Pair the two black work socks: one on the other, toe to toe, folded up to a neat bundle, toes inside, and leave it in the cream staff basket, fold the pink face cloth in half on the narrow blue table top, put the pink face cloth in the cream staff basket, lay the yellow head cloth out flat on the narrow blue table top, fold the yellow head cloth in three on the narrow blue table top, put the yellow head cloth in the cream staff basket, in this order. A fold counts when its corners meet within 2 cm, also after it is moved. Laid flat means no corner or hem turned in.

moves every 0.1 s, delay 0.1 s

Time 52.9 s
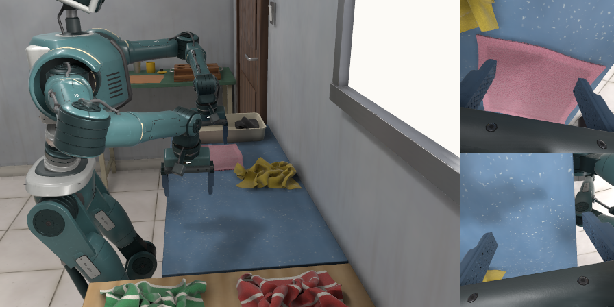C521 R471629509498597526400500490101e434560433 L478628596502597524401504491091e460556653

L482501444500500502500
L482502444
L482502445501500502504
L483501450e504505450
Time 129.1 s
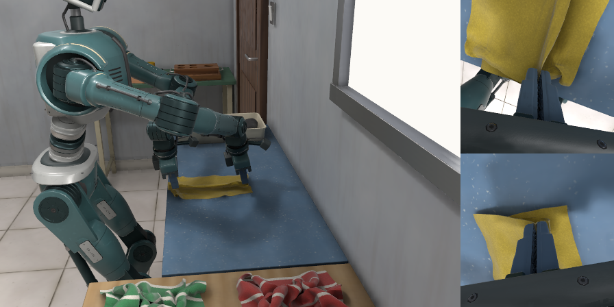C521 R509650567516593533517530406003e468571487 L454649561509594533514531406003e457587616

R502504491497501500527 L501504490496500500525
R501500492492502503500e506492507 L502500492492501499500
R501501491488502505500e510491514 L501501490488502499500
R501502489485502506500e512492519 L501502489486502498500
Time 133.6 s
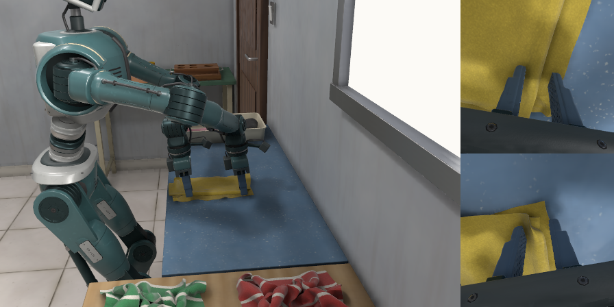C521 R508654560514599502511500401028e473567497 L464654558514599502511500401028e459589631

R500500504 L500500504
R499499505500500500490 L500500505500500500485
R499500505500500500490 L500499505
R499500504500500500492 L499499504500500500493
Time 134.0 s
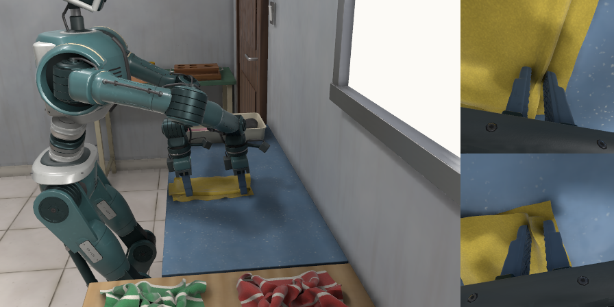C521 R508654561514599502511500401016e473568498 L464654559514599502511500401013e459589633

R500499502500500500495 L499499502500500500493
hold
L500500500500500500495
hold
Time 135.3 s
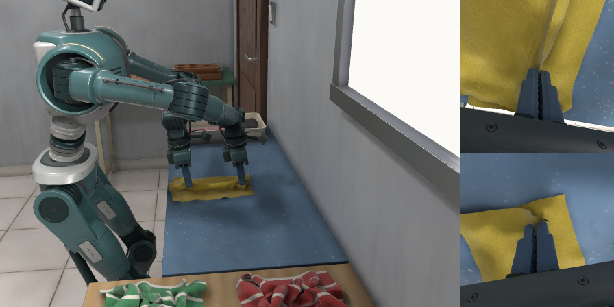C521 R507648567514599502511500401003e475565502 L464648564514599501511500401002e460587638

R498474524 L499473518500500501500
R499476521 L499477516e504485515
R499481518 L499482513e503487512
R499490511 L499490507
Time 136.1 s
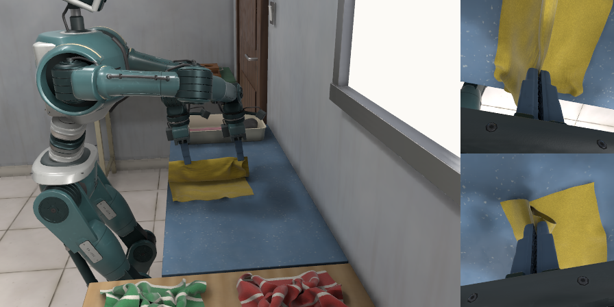C521 R506635579514599502511500401003e477558510 L463634573514599502511500401002e462579647

R501505492502500500500 L501505492502499500500
R502510483504499501500 L502510483505499500500
R502514477506499501500 L502514478506499500500
R502516477507499501500 L502516477506499500500
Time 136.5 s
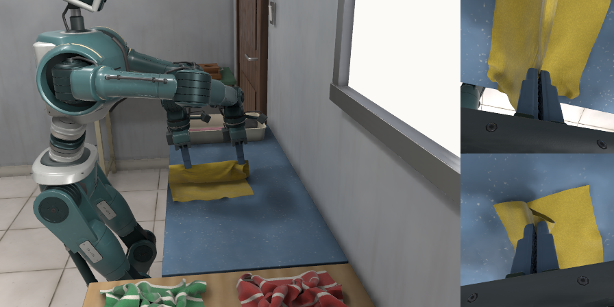C521 R507637575513599505511504401003e476560506 L464637568513599506512505401002e462580642

R502518479506499500500 L502518479506499500500
R502519479506499500500 L502519479506500501500
R501520480506499501500 L502520481506500501500
R501521482506499501500 L502521482506499500500
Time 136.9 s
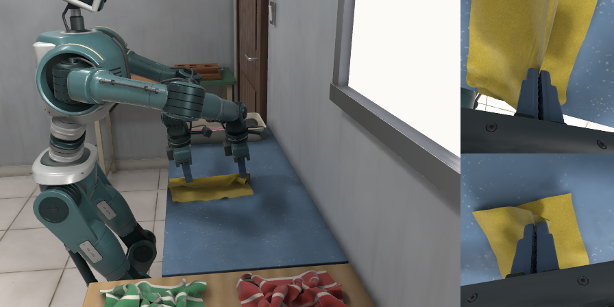C521 R508645566512598515513513402003e473564495 L465645559512598515512514402002e461583627

R502519485505500500500 L501519485505499500500
R501516489504500500500 L501515489504499500500
R501510493 L501509494
R500503498501500500500
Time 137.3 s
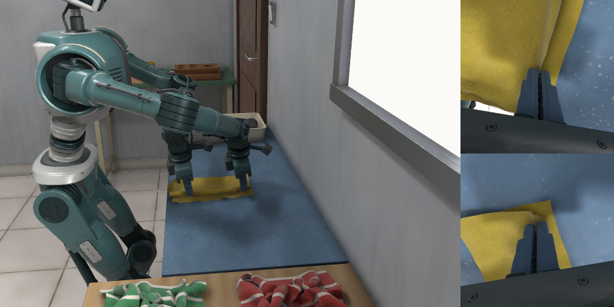C521 R508652560511597522513520403003e469569489 L465652554511597522514521403002e457586616

R500500500
hold
hold
R500500499498500500500 L500500496498501500500
R500500497496500500510 L501501493496501500511
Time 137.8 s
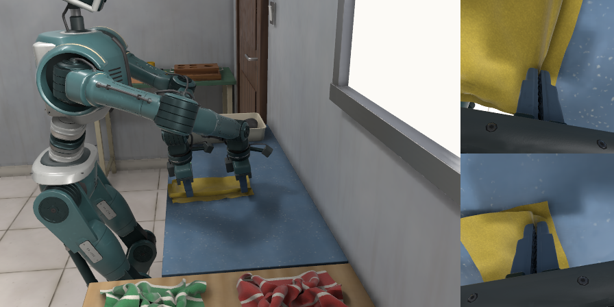C521 R508653560511597522513520403003e469570488 L465652553511597522514521403002e457586615

R501499495494501499500 L501500492495501499500
R501498493493501499518 L501498493494501499520
R501498493492501499500 L500497492492501499500
R501498492491501500500 L500498492491501499500e503500510
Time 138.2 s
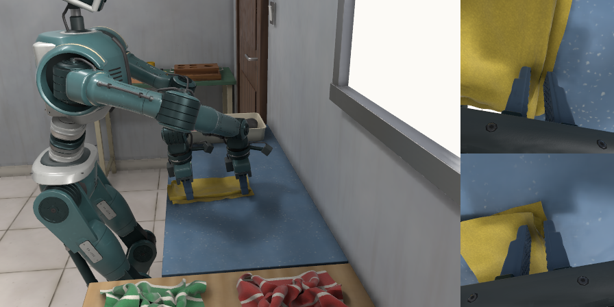C521 R509652558513598515512513402021e470568489 L466652550512598515512514402021e457587616

R501500492492501500500 L500500492491501500500e503500510
R501501493493501499500 L501501493493501500500
R500504496 L501504495496501500500
R500505498498500500500 L500505498
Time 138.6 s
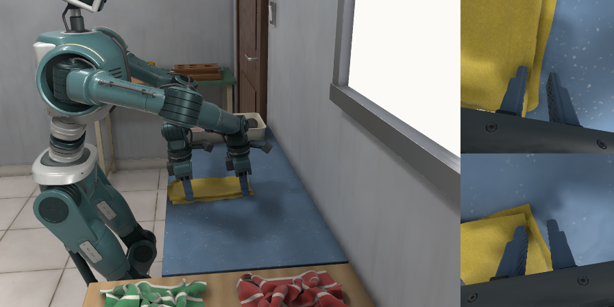C521 R509652555514599503511502401024e471567492 L466652547513599503511502401024e458587620

R499495499 L500495500
R498480502500500500515 L498480502500500500514
R494468509500499499500e501482499 L492469508499499501500
R488465516500498499539e502478501 L484466514499498503535
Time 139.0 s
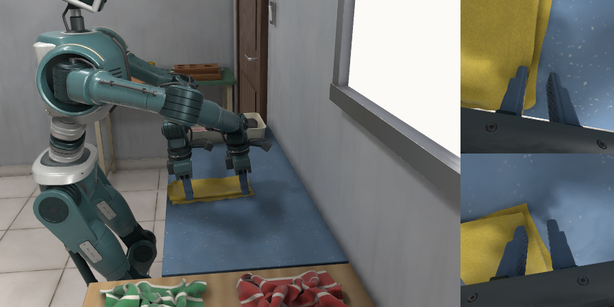C521 R509649555514599502511500401024e471565492 L466649547514599502511500401026e458586621

R482470525500497499500 L476471522500497505500
R477478530500497499540 L470478527500497506540
R476482532500497499534 L468482530499497506532
R477484531500497499539 L468484530499497506538e502499526
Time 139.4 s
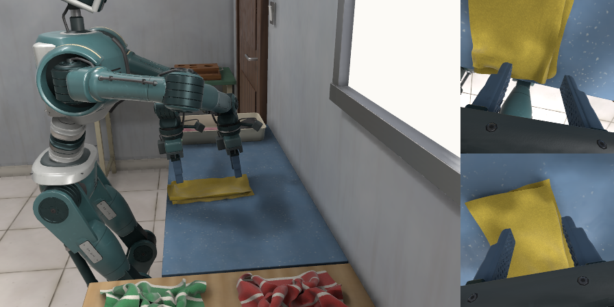C521 R502637564516599502515500401061e473558495 L457637555508600501514500401062e461584629

R480487526500497499500 L471486526500497506500
R484489520 L477490520500497505500
R491494512 L487495511
hold
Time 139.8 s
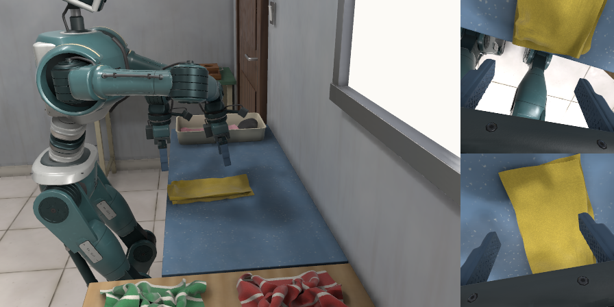C521 R493631575517598503518499402097e475555502 L445631566501600500518499402098e461584639

hold
hold
R505509503499500500460 L506509503499501500460
R510518506497500499460 L512518507497501500460
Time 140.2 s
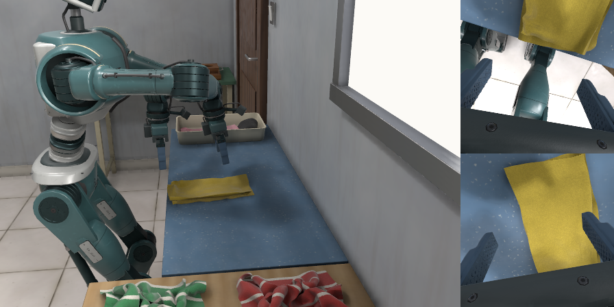C521 R492631576517599503518500402100e475555503 L444631567500600500519500402100e461584640

R513524508496501499460 L517524510496500499460
R513524508496501499460 L518525510496500499460
R513524507496501499466 L517526509496501499465
R512526507497501499500 L516526509496501499500
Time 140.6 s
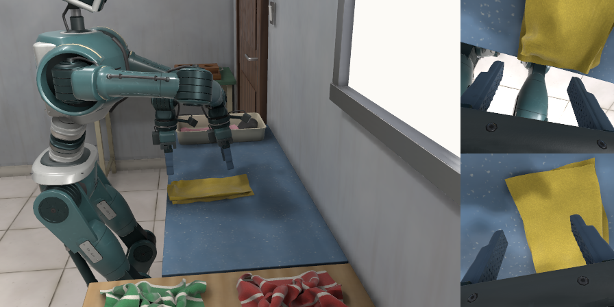C521 R497639579518598498517495402070e477560510 L450640570501600495518495402071e459588647

R511528507497501500500 L513527507
R508529505498501500500 L510528505498500499500
R504525502 L505525503
R501519500 L501520501499500500500
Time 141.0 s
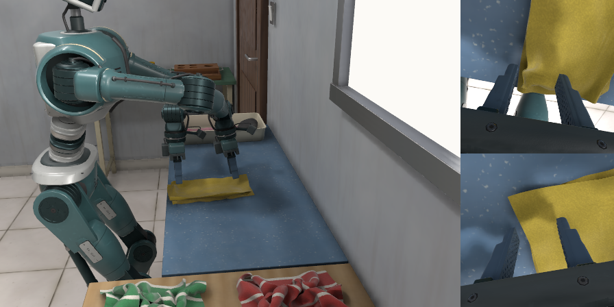C521 R502651582518598493516490402045e477567518 L455651573502600491517491402045e456592653

R501510498500500499500 L500512498
R501506495499500500490 L501506495500500500489
R501506492499500500500 L501506493
R502506490499500500480 L502506489498500500482
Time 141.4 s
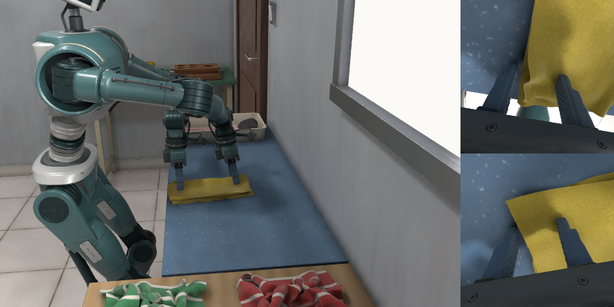C521 R502655582519598494516491402044e477569519 L455655574502600492517492402042e455594653

R503506485 L502505486
R503505485498501500490 L502505485496500499490e501501493
R503505486497501500490 L502505487496500499490
R502505489498500500491 L502505488497500499490
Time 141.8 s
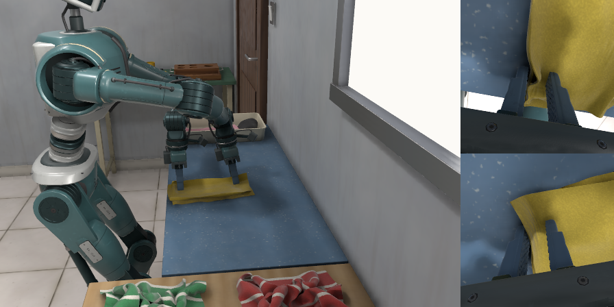C521 R502655580519598495516492402019e477569516 L456655572501600493517492402020e455594650

R501504492498500501492 L502504490497500500491
R501504495499500501495 L500503496499499500494
L499503499499499500495
hold
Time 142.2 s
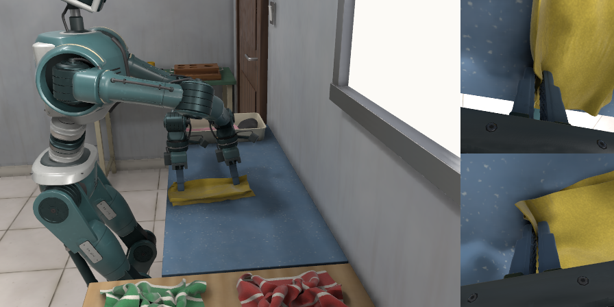C521 R503655577518598493516490402005e477569515 L457655568502600490517490402004e456594649

hold
hold
hold
R501492498502500500500 L499491499503500501500
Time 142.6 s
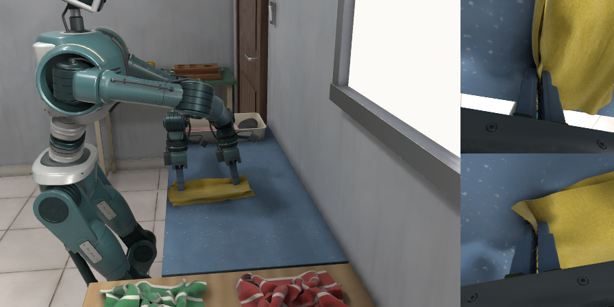C521 R503655577518598493516490402004e477569515 L457655568503599490517489402004e456594649

R501479498504500500500 L499478500505500502500
R502466502506499500500 L501464501506500502500
R502459506506499501500 L502458505506500501500
R506457511505499501500 L505457511505500501500
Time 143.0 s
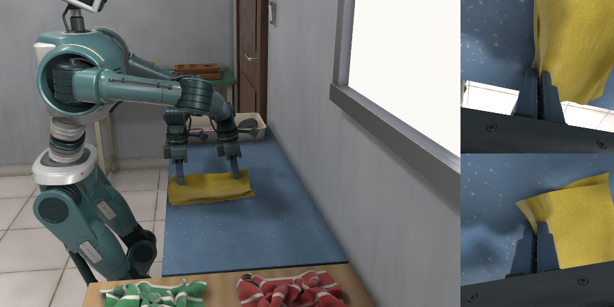C521 R503647577518598498516495401003e477565511 L457647569501600495517495402003e458590647

R509459515 L508459515
R510461520501500500500 L510461519e506475516
R510462522 L510462521e504476519
R511463522 L511463522
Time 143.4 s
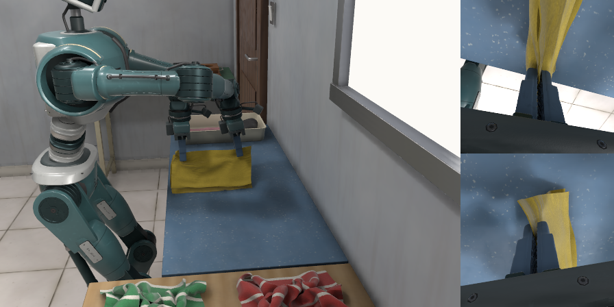C521 R506630583517598503517500401003e477557512 L460630575500600499517499401003e461581650

R511464521 L511464521
R510468519 L510468519e501477515
R508473516 L508473516e501471513
R505485509 L504484509e500480509
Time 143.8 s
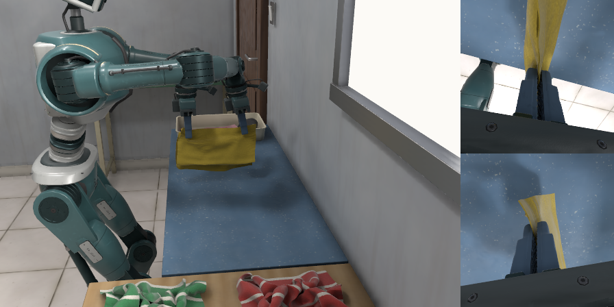C521 R510615592517598503517500401003e478550520 L464615584500600500517500401003e461572658

Le500491503
hold
hold
R500499500
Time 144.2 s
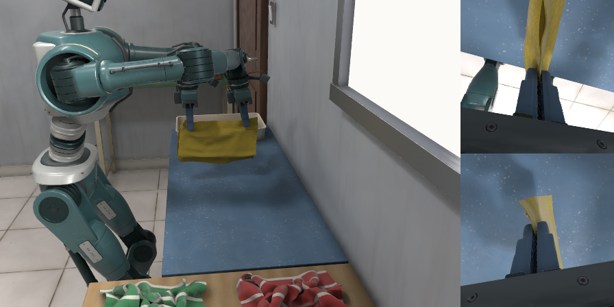C521 R511611594517598503517500401003e478549522 L465611586500600500517500401003e461566660

hold
hold
hold
hold
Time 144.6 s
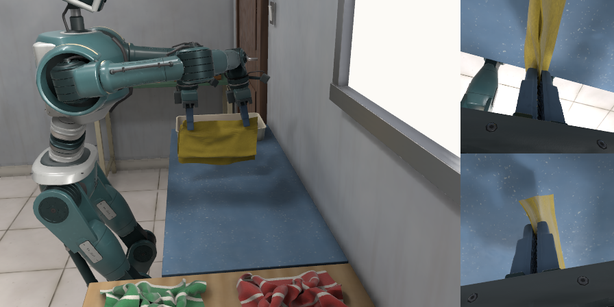C521 R511611594517598503517500401003e478549522 L465611586500600500517500401003e461566660

hold
hold
hold
hold
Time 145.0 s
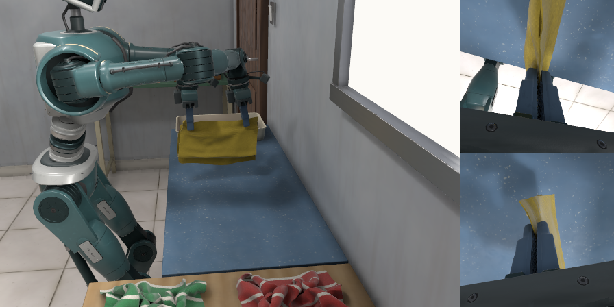C521 R511611594517598503517500401003e478549522 L465611586500600500517500401003e461566660

hold
hold
hold
hold
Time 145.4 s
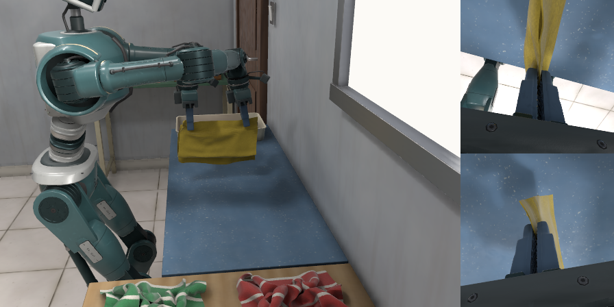C521 R511611594517598503517500401003e478549522 L465611586500600500517500401003e461566660

hold
hold
hold
hold
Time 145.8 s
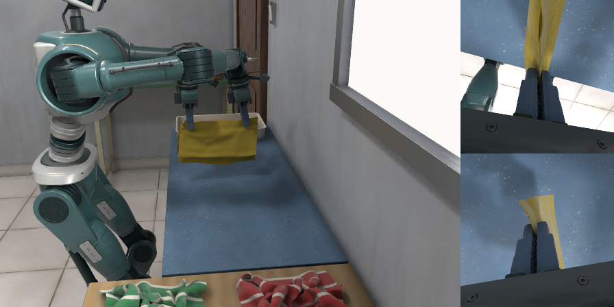C521 R511611594517598503517500401003e478549522 L465611586500600500517500401003e461566660

R500492498 L500492498
R501485497 L501485497
R501481496 L500481496
R501484497 L500484497
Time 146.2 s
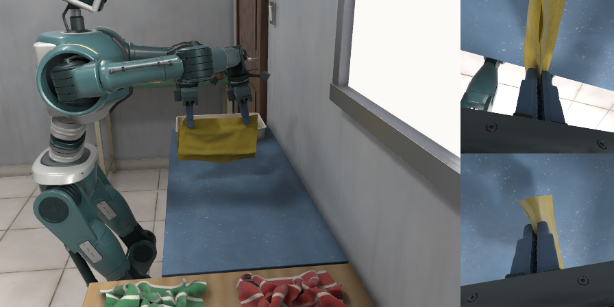C521 R511608594517598503517500401003e477547522 L465608585500600500517500401003e462565659

R500490498 L500490498
hold
hold
hold
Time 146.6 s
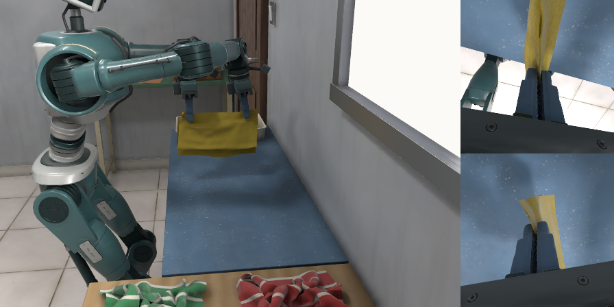C521 R511603593517598503517500401003e477545521 L465603584500600500517500401003e462562658

hold
hold
B500501500
B500503500
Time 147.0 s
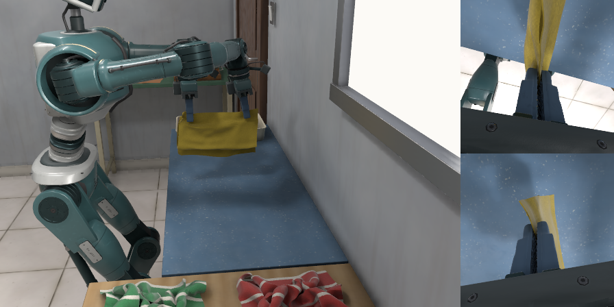C521 R511603593517598503517500401003e477545521 L465603584500600500517500401003e462562658

B500507500
B500511500
B500515500
B500518501
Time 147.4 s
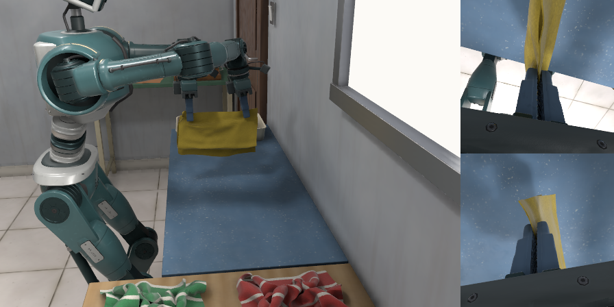C521 R511603595517598503517500401003e477545523 L465603587500600500517500401003e462562661

B500521501
B500524500
B500527500
B500530501
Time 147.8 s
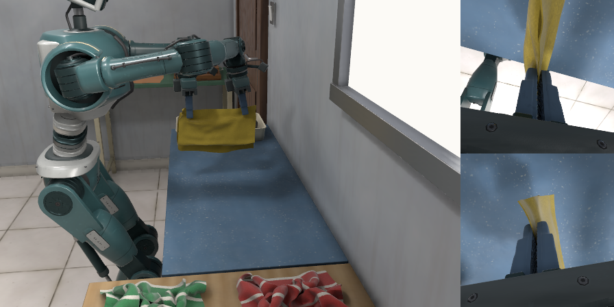C521 R510603604517598503517500401003e476545532 L464603595500600500517500401003e461562669

B500532501
B500534500
B500536500
B500538501
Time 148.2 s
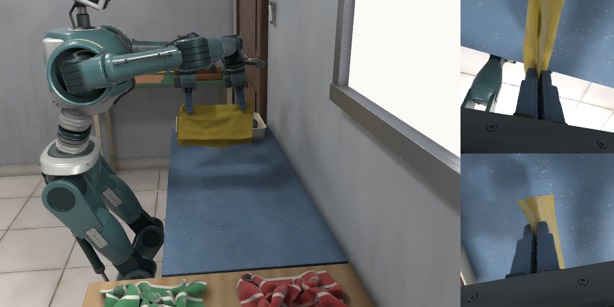C521 R509603617517598503517500401003e474545545 L462603609500600500517500402003e459562683

B500539501
B500540501
B500540501
B500540501
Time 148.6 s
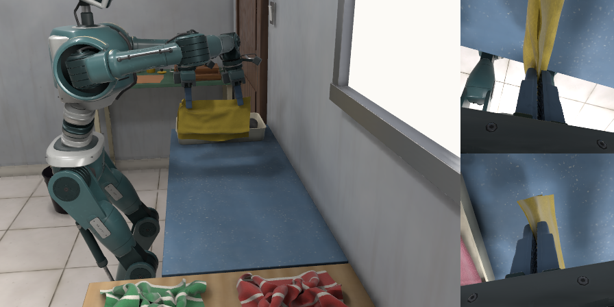C521 R507603634517598503517500402003e473545562 L460603625500600500518500402003e457562699

B500540501
B500539500
B500538500
B501537501
